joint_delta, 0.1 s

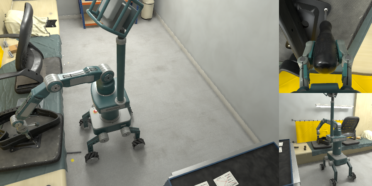R joints -14 73 60 0 48 5, 648 157 266, -1 0 -100, -15 99 0, 31. Base. Camera 192 1013 1569, -28 -59 -75, -94 33 9

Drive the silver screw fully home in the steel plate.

R499499509497491795469 B500500500
